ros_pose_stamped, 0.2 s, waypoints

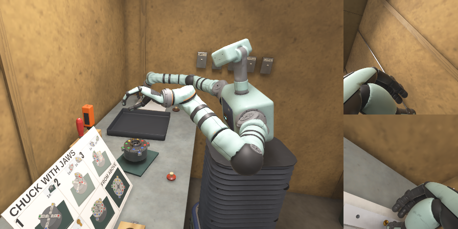R 610 -628 56, 0 0 -100, 81 -59 0, 16, tips 13 25 105, 20 54 105, 5 54 105. L 592 319 385, 81 12 -58, -54 -25 -81, 20, tips 13 -23 105, 17 -56 105, 3 -55 105. Base. Camera 505 1027 678, -8 -91 -41, -100 6 6
right_pose: {position: {x: 0.6103, y: -0.6283, z: 0.0563}, orientation: {x: -0.892, y: -0.453, z: 0.001, w: 0.000}}
right_gripper: {position: 0.0164}
right_thumb: {thumb_x: 0.0128, thumb_y: 0.0249, thumb_z: 0.1047}
right_index: {index_x: 0.0202, index_y: 0.0538, index_z: 0.1051}
right_middle: {middle_x: 0.0053, middle_y: 0.0541, middle_z: 0.1053}
left_pose: {position: {x: 0.5921, y: 0.3187, z: 0.3852}, orientation: {x: -0.718, y: 0.522, z: -0.329, w: 0.321}}
left_gripper: {position: 0.0197}
left_thumb: {thumb_x: 0.0129, thumb_y: -0.0232, thumb_z: 0.1050}
left_index: {index_x: 0.0172, index_y: -0.0555, index_z: 0.1049}
left_middle: {middle_x: 0.0030, middle_y: -0.0554, middle_z: 0.1050}
base: {forward: 0.0000, left: 0.0000, turn_left: 0.000}

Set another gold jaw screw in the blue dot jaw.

right_pose: {position: {x: 0.6107, y: -0.6296, z: 0.0414}, orientation: {x: -0.892, y: -0.453, z: 0.001, w: 0.000}}
right_gripper: {position: 0.0162}
right_thumb: {thumb_x: 0.0128, thumb_y: 0.0255, thumb_z: 0.1047}
right_middle: {middle_x: 0.0053, middle_y: 0.0542, middle_z: 0.1052}
left_pose: {position: {x: 0.5921, y: 0.3187, z: 0.3852}, orientation: {x: -0.718, y: 0.522, z: -0.330, w: 0.321}}
left_gripper: {position: 0.0199}
left_thumb: {thumb_x: 0.0129, thumb_y: -0.0233, thumb_z: 0.1050}
base: {forward: 0.0000, left: 0.0001, turn_left: 0.000}
